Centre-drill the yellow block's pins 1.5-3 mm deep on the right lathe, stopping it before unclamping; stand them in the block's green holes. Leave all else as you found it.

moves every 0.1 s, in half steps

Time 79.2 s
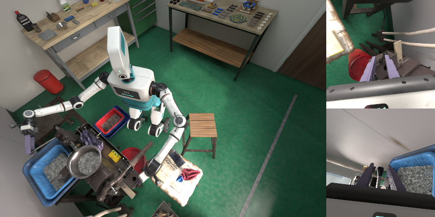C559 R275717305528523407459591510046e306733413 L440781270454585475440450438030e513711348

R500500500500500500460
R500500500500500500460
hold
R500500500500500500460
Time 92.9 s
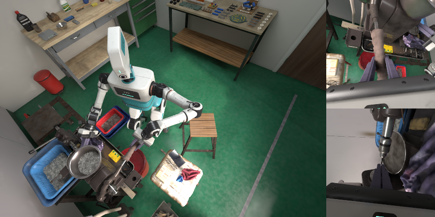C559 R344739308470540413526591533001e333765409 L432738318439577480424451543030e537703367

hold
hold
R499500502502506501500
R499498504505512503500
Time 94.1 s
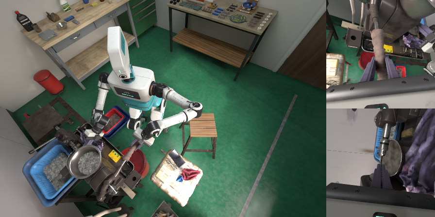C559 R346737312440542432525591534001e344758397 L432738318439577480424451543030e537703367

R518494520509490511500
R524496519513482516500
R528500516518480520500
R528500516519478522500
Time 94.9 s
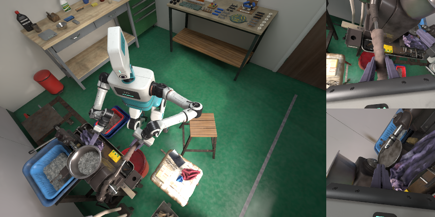C559 R357737319449543426486581557001e340755396 L432738318439577480424450543030e537703367

R535508509519478522500e517508500
R537510506519478522500e533522501
R540516501519478522500e530516499
R542520499519478522500e521506497
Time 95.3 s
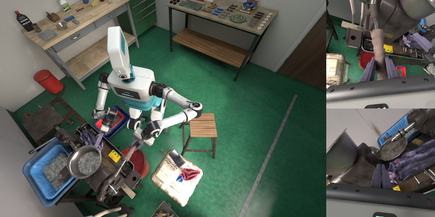C559 R367740320454546424459566564001e345757396 L432738318439577480424450543030e537703367

R546522497517478521500
R548526494517478521500
R544530492519478522500
R542534492520478521500
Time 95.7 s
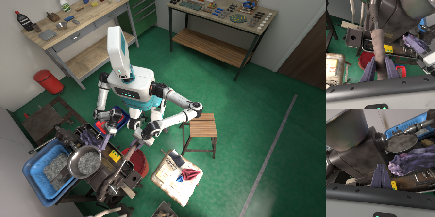C559 R377746319459549423439548563001e348757395 L432738318439577480424450543030e537702367

R538540494520478521500
R531546494519478522500
R522554496519478522500
R514560497519478522500e483504508
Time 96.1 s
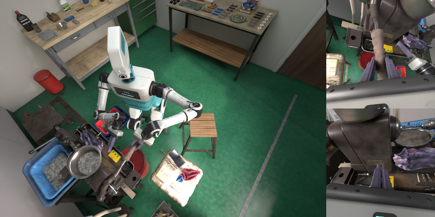C559 R384757317463553424422526557001e348757395 L432738318439577480424450543030e537702367

R508566498520476521500e476506510
R503570499518478520500e475510515
R500570500516480518500
R497560501513482516500
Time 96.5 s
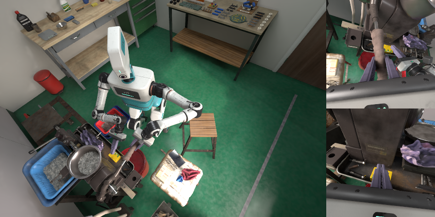C559 R384772317466557425411506545001e344759398 L432738318439577480424450543030e537703367

R496542502509488511500
R496526502507494507500
R500512500
hold
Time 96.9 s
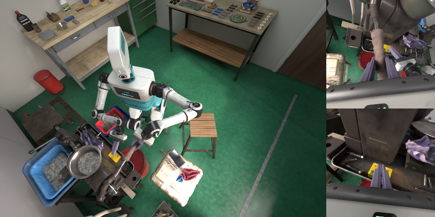C559 R384777317467559426409500541001e342760399 L432738318439577480424450543030e537703367

hold
hold
R497504501
R497508501500498500500
R498512499
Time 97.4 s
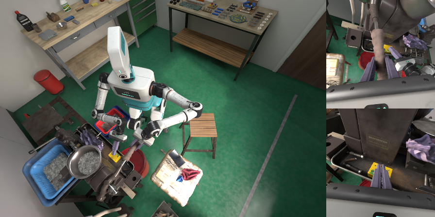C559 R384778317467559426408500540001e342760400 L432738318439577480424450543030e537703367

R500512500
R499508502
R497504501
R498504499
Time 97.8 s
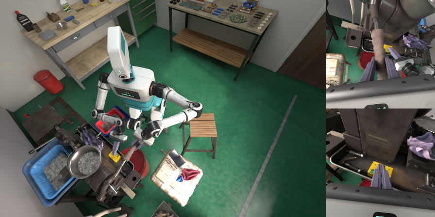C559 R384780317467559426408500540001e341761400 L432738318439577480424450543030e537703367

hold
R498502499497500501500
R498502499493500503500
R500500500489500505500
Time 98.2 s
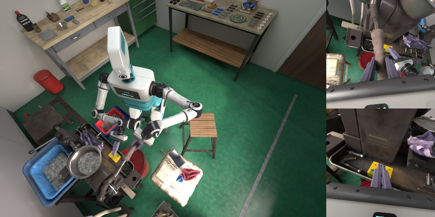C559 R384780317467557425409500540001e341762401 L432738318439577480424450543030e537703367

R501500503484500506500
R501500503483500508500
R501500503484500509500e498502503
R501500503491500503500
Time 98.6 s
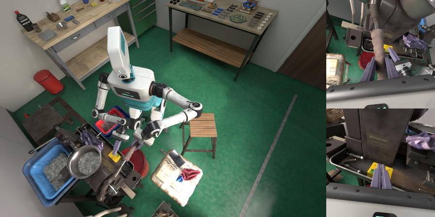C559 R384780318464544418409500540001e340763402 L432738318439577480424450543030e537703367

R499500502497500501500
R500500500
hold
hold
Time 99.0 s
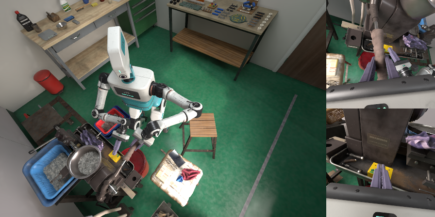C559 R384780318464544418409500540001e340763403 L432738318439577480424450543030e537703367

R499500502493500503500
R499500504487500505500
R501502506484500506500
R502504504484500506500
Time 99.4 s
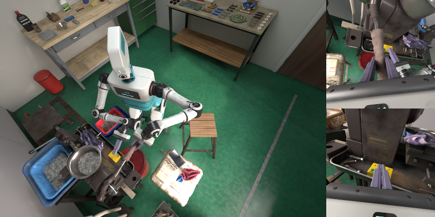C559 R384780318462536415409500541001e340765404 L432738318439577480424450543030e537703367

R501506503489500505500
R499506502496500502512
hold
hold
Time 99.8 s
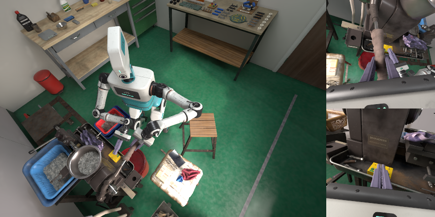C559 R384782319461531413409500541001e340766405 L432738318439577480424450543030e537703367

hold
R500500500
hold
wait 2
R497490501
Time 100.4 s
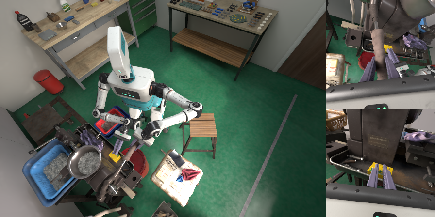C559 R384781319461531413409500541013e340766405 L432738318439577480424450543030e537703367

R496480499504500498500
R482482498511500495500
R468488497517500492500e473480496
R463490497520500492500
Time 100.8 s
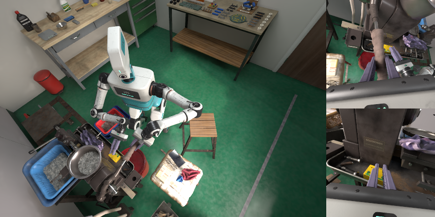C559 R379778318463541417409500541013e337763404 L432738318439577480424450543030e537703367

R465494495518500491500
R475496498515500493500
R484496499509500497500
R493498500
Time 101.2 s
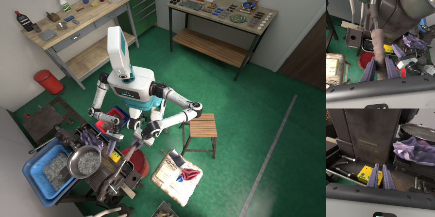C559 R375777318465550421408500540013e333760404 L432738318439577480424450543030e537703367

hold
hold
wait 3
R497502501
hold
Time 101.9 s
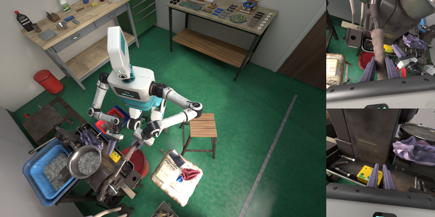C559 R374777318465550421409500540013e333760404 L432738318439577480424450543030e537703367

hold
hold
R500504500497500501500
R500506500491500503500
R498512499484500506500
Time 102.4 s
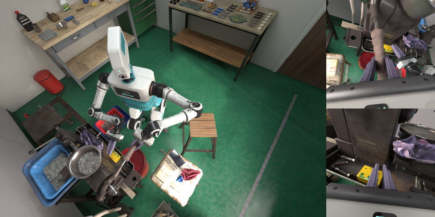C559 R375778318464547419409500540013e333761405 L432738318439577480424450543030e537703367

R498514499483500508500
R500514500483500508500
R500512500485500507500
R500508500489500505500
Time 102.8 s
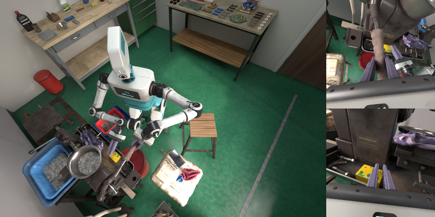C559 R374781317462534414409500541013e333764408 L432738318439577480424450543030e537703367

R500504500493500503500
hold
hold
R499500502500500500486
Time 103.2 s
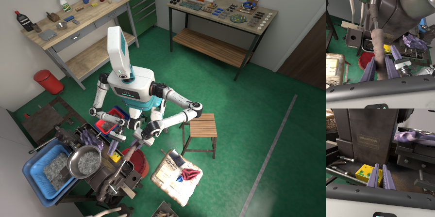C559 R374781317461531413409500541013e333765409 L432738318439577480424450543030e537703367

hold
hold
hold
hold
hold
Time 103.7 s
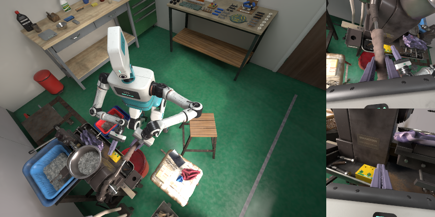C559 R374781317461531413409500541001e333765409 L432738318439577480424450543030e537703367

R500488500e496490492
R500476500499500497500
R503474499498502492500
R508476496495506487500
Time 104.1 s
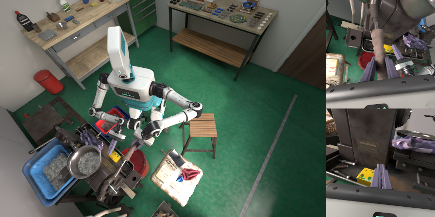C559 R375777317462532413409504542001e332763407 L432738318439577480424450543030e537703367

R512472493491510477500
R513464492489512470500
R517462492488512468500
R516462494487512467500e525502488
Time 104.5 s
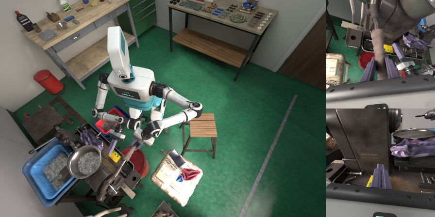C559 R378770316461533414416525548001e338765405 L432738318439577480424450543030e537703367

R512460493487512467500
R509458494489512466500
R504460498489512466500
R499458502487512467500
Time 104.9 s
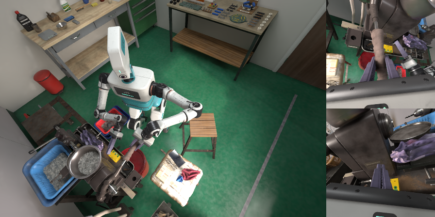C559 R380760315462536415433553552001e343766403 L432738318439577480424450543030e537703367

R491456506487512467500
R486454510488512468500e507500497
R479454513488512468500e502498497
R475454515488512468500e503500499
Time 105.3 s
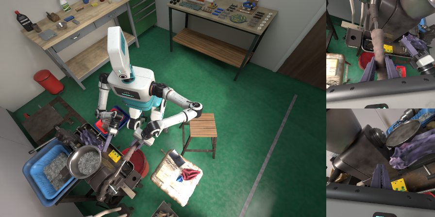C559 R377750317464538415454572551001e345766403 L432738318439577480424450543030e537703367

R470454516488512468500e504502501
R467454513488514468500e504502501
R463460511488514468500e502502501
R458466508488512468500
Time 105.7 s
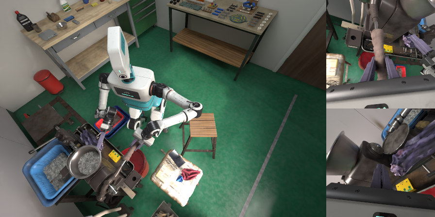C559 R369740320466539415479585548001e346767403 L432738318439577480424450543030e537703367

R450474499488512468500
R447480493488512468500
R442488485487514467500
R439494480487514467500
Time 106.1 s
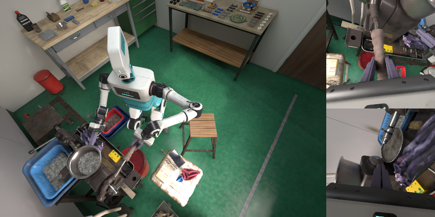C559 R357736317468540414507591540001e345769406 L432738318439577480424450543030e537703367

R438500477489512470500e488508514
R443502478491510474500
R458504483492506483500
R475504490495504489500
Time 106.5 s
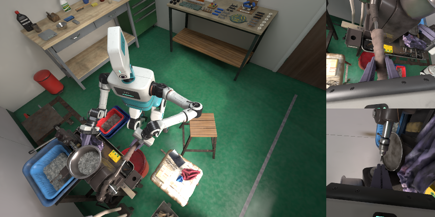C559 R347737313470540414524591534001e343771408 L432738318439577480424450543030e537703367

R488500497
hold
R500500500500500500500
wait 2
R500500500502506501500
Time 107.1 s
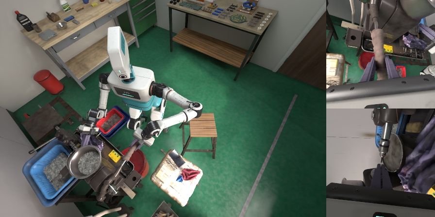C559 R345737313470540414527591533001e343771409 L432738318439577480424450543030e537703367

R500502500504514505500
R499502497507522507500
R499502494509528508500
R499502494509528511500
